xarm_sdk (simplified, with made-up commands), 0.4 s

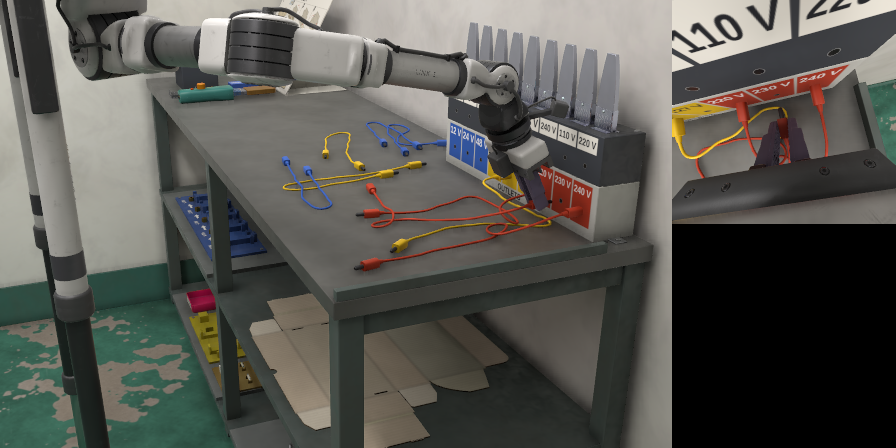R 838 -355 51, 44 -3 -90, -8 -100 0, 13. Base. Camera 22 -1338 489, 39 85 -36, 91 -42 -1
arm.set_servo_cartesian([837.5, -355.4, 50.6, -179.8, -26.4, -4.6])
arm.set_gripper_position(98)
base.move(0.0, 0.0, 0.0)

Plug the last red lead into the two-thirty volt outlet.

arm.set_servo_cartesian([850.4, -355.5, 48.5, -180.0, -26.6, -4.5])
arm.set_gripper_position(0)
base.move(0.2, 0.0, 0.0)
